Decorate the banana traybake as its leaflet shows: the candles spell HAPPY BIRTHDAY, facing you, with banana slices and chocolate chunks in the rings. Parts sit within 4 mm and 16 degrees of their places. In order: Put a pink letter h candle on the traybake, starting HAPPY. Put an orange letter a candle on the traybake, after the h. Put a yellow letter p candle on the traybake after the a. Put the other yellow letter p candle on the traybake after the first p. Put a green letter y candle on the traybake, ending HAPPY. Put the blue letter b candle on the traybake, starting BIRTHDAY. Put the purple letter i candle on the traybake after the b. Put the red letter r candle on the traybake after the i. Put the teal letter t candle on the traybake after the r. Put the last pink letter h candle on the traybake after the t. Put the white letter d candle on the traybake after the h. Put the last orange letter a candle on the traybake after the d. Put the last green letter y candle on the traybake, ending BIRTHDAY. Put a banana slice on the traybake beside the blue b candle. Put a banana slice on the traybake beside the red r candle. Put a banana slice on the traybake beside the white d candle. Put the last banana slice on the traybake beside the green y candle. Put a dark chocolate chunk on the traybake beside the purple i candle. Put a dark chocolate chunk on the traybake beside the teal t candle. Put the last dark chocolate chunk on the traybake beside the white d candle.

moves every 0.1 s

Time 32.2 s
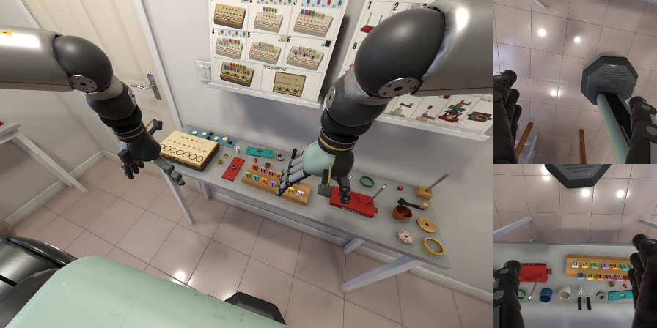C548 R534588311500600499404500529126t500425645i523574647m500574647r477574647e596498272 L430600333500600499596499471126t500576645i523426647m500426647r477426647e376504288 E517547

R501499499 L501499499
B500502500
B501506500
B503513500
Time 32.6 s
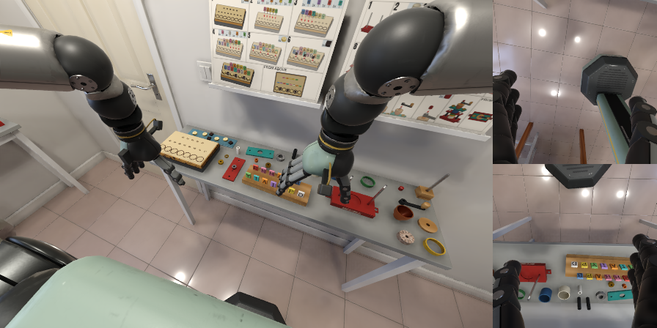C547 R534588311500600499404500529126t500425645i523574647m500574647r477574647e596498272 L430600333500600499596500471126t500576645i523426647m500426647r477426647e376504288 E517547

B505520500
R497500500 B506526500
B507532501
L498500499 B509537501
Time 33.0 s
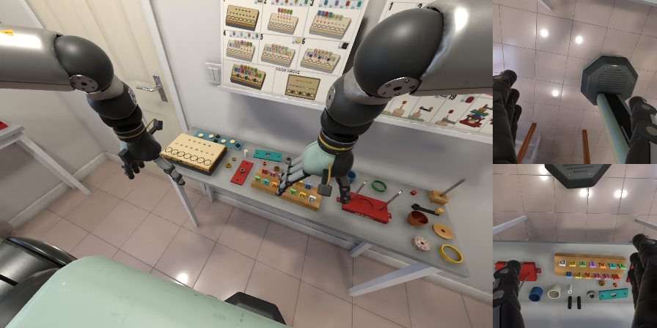C548 R534589311500600499404500529126t500425645i523574647m500574647r477574647e597498271 L430600333500600499596499471126t500576645i523426647m500426647r477426647e377504287 E517547

B510543501
B511548500
B511552500
B512555501
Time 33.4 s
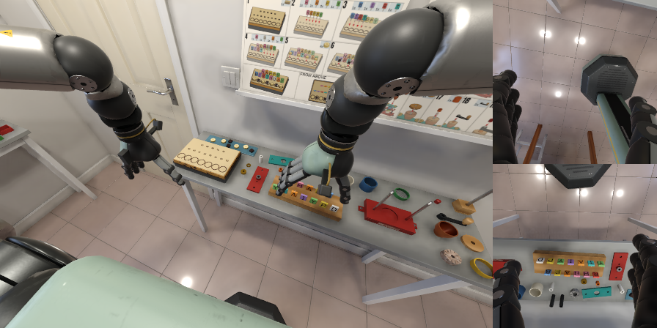C548 R534589311500600499404500529126t500425645i523574647m500574647r477574647e598498271 L430600333500600499596499471126t500576645i523426647m500426647r477426647e378504287 E517547

B513559501
B514561501
B515565501
B515565501
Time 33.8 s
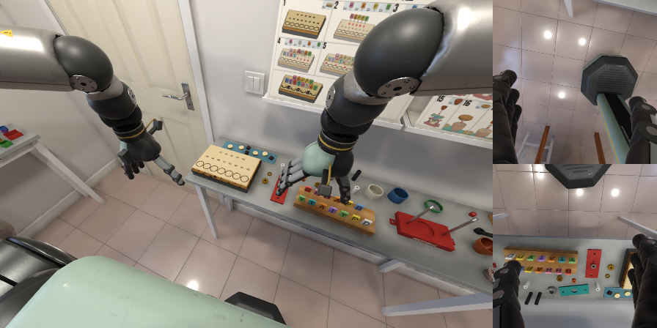C548 R534588311500600499404500529126t500425645i523574647m500574647r477574647e599498270 L430600333500600499596499471126t500576645i523426647m500426647r477426647e379504286 E517547

B515567501
B514565501
B515565501
B515565501
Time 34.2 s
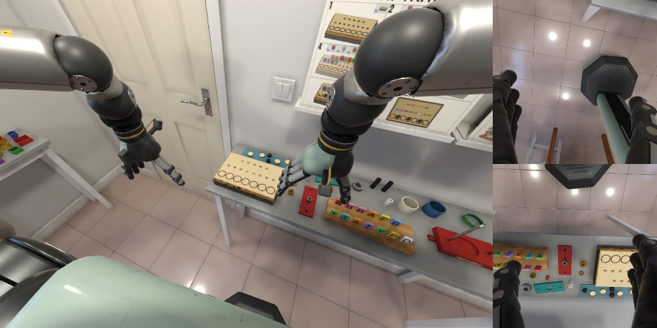C548 R534588311500600499404501529126t500425645i523574647m500574647r477574647e599498270 L431600333501600499596499471126t500576645i523426647m500426647r477426647e379504286 E517547

B514564500
B514561500
B513558501
B512554501
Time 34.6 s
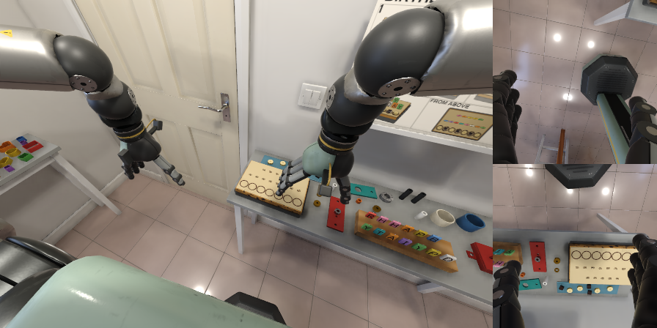C548 R535589310500600499404501529126t500425645i523574647m500574647r477574647e599498270 L431600332501600499596499471126t500576645i523426647m500426647r477426647e379504286 E517547

B511551501
B511546501
B509541501
B508536500
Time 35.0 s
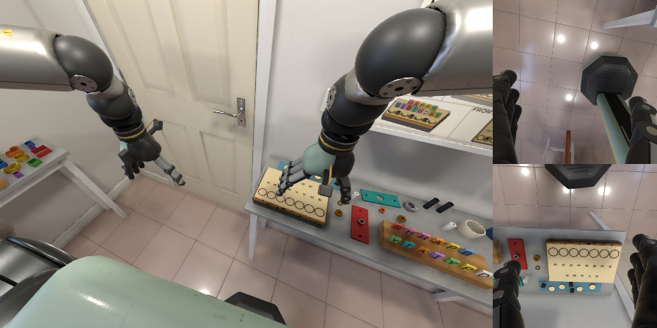C548 R535588310500600499404501529126t500425645i523574647m500574647r477574647e599498271 L431600332501600499596499471126t500576645i523426647m500426647r477426647e378504287 E517547

B507530500
B506524500
B504517500
B502510500
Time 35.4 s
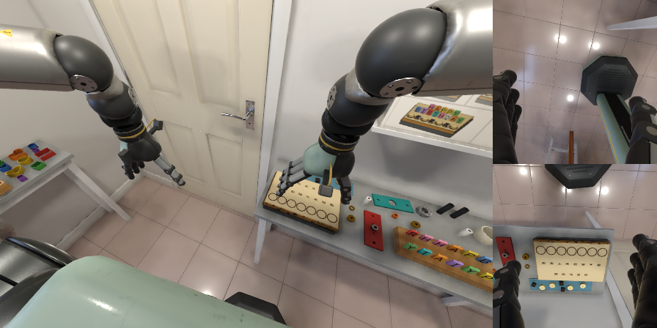C548 R535588310500600499404501529126t500425645i523574647m500574647r477574647e598498271 L431600332501600499596499471126t500576645i523426647m500426647r477426647e377504287 E517547

B501504500
hold
hold
hold
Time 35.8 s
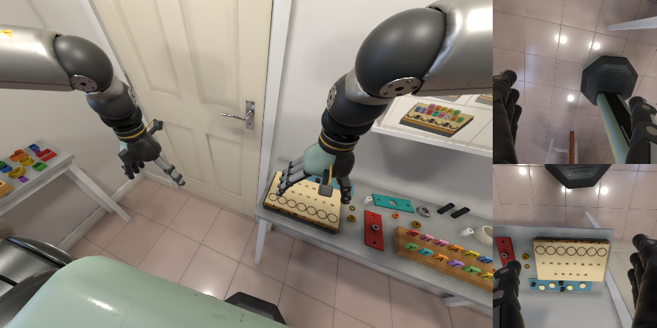C548 R535588311500600499404500529126t500425645i523574647m500574647r477574647e596498272 L430600333500600499596499471126t500576645i523426647m500426647r477426647e375504288 E517547

hold
E499500
E485501
E458502
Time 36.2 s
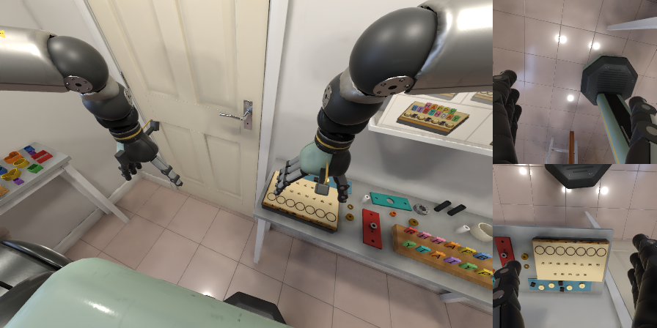C548 R532588312500600499403501525126t500425645i523574647m500574647r477574647e595498276 L427600330501600499597499474126t500576645i523426647m500426647r477426647e374504284 E515548

E425504
E394506
E374508
E368508
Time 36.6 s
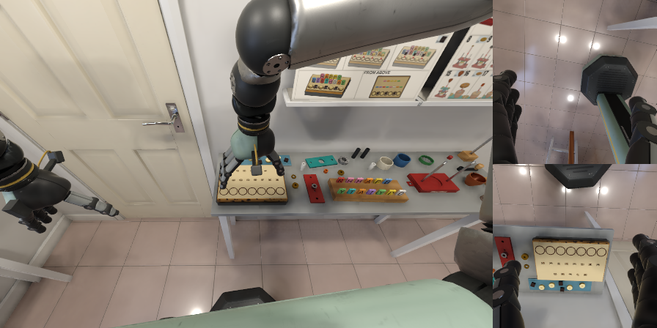C549 R492588320501600499402500480126t500425645i523574647m500574647r477574647e565497315 L390599291501600499598499519126t500576645i523426647m500426647r477426647e363503226 E489549

E376507
E398506
E431504
hold
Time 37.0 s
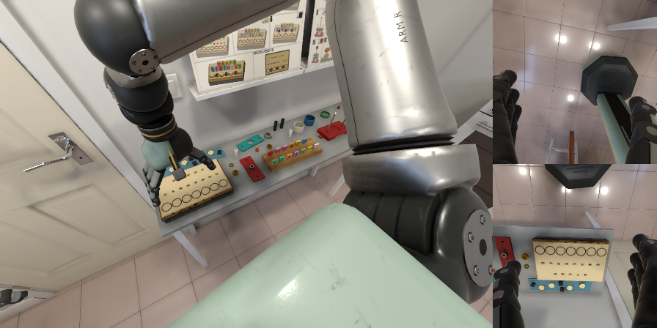C551 R456588312501600500419500442126t500425645i523574647m500574647r477574647e524497337 L375599243501600500582499558126t500576645i523426647m500426647r477426647e377503173 E464550

hold
hold
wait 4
Ri500503499r500503499
Ri500511495r500511495
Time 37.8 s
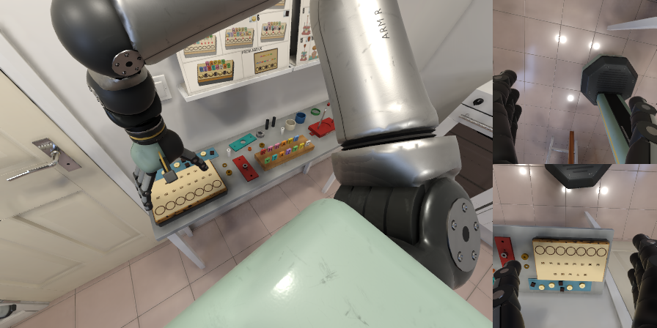C551 R454587311501600500420500439126t500425645i523574647m500574647r477574647e521497338 L375599240501600500580499560126t500576645i523426647m500426647r477426647e379503169 E463551

Ri500517491r500517491
Ri500521487r500521487
Ri500516489r500516489
Ri500511492r500511492
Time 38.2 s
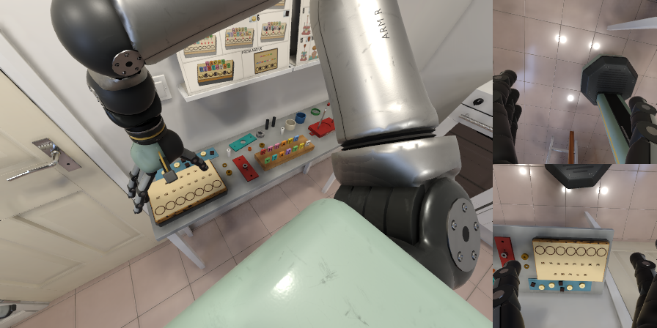C551 R454587311501600500420500439126t500424645i523595635m500574647r477595635e521497338 L375599240501600500580499560126t500576645i523426647m500426647r477426647e379503169 E463551

Ri500507495r500507495
hold
Ri500502498r500502498
R504497502500501500500t500504500m500496500
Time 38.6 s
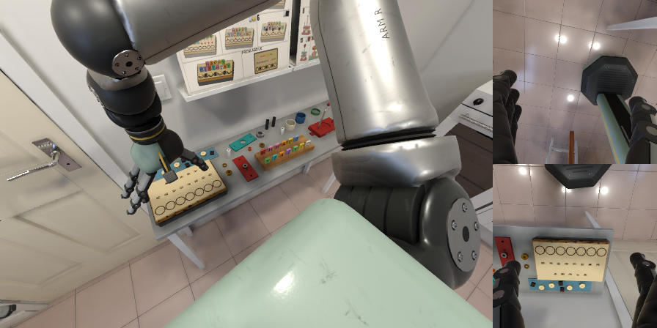C551 R454587311501600500420500439126t500424645i523602630m500574647r477602630e521497338 L375599240501600500580499560126t500576645i523426647m500426647r477426647e379503169 E463551

R506493505500502500500t500507500m500493500e508494497
R512491512500503500500t500510500m500490500e517489495
R519493520500505501500t500511500m500490500e525492499
R525496527500507501500t500509500m500490500
